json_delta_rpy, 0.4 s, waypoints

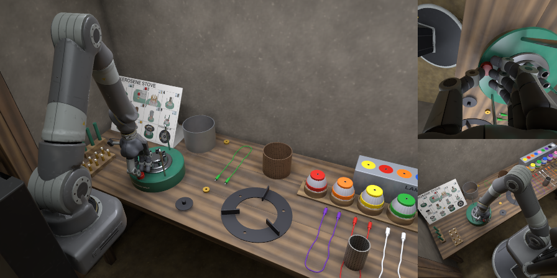R 460 151 900, 2 1 -100, 97 25 2, 6, tips 0 -17 176, 30 15 178, 0 13 177, -30 15 178. Base. Camera -260 -648 1764, 69 43 -58, 47 -88 -8

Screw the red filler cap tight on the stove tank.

{"arm": {"position": {"x": -1.5, "y": -0.6, "z": -10.1}, "rotation": {"roll": -0.4, "pitch": 0.4, "yaw": -42.8}, "grip": 0.07, "thumb": {"thumb_x": 0.0, "thumb_y": 0.4, "thumb_z": -0.1}, "index": {"index_x": 0.0, "index_y": 0.3, "index_z": 0.1}, "middle": {"middle_x": 0.0, "middle_y": 4.0, "middle_z": 3.0}, "ring": {"ring_x": 0.0, "ring_y": 0.3, "ring_z": 0.1}}}
